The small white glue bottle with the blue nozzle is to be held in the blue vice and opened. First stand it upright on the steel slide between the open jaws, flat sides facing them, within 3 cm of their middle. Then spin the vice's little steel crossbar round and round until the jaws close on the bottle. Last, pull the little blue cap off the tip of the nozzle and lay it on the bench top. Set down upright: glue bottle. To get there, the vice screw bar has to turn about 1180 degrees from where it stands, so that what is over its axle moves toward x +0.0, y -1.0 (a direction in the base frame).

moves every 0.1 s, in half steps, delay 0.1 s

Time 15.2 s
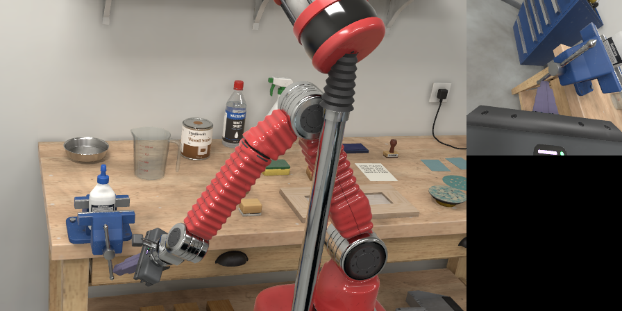C523 R454753636439563549514448584000

R396470471
R413430476
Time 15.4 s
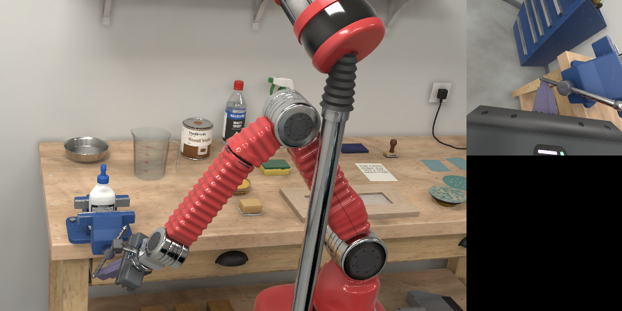C523 R444754633440563549514448584000

R436400483
R480382498
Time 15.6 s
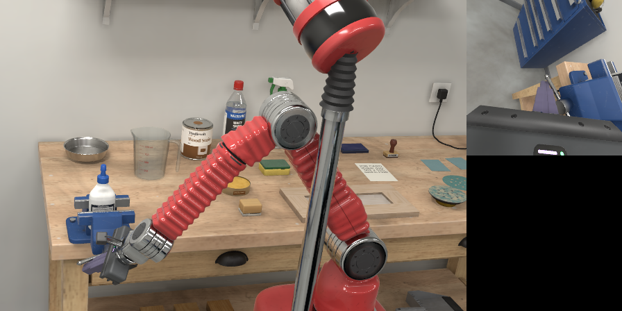C523 R436747631441564549514448584000

R521382513
R563404527
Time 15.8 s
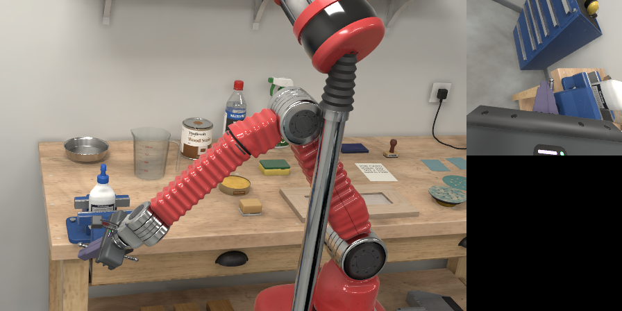C523 R436737631441564549513448585000

R589432537
R603478541
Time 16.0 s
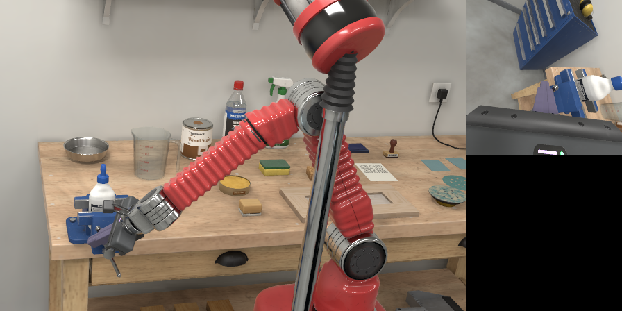C523 R443729633440564548513449585000

R603520539
R585568529
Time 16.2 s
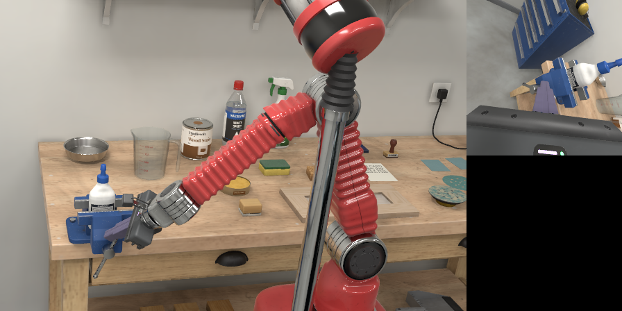C523 R452728636439563548513449585000

R562598523
R524616511
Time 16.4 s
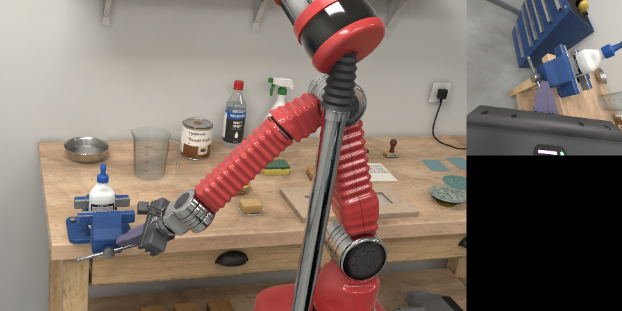C523 R458735638438562547514449585000

R480614498
R436590485
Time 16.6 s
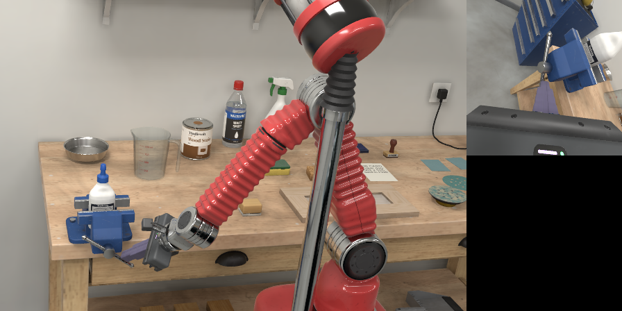C523 R459745639438562548514449585000

R408566479
R393510474
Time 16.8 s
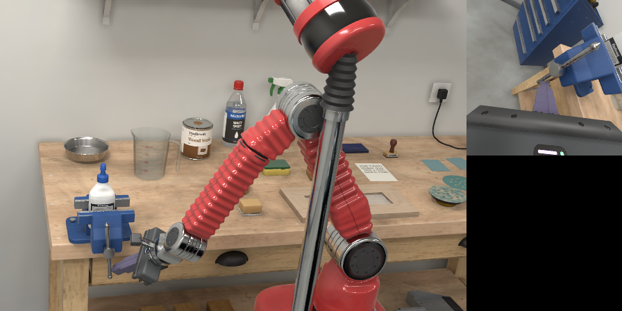C523 R452754637439563549514448584000

R398466472
R417426477
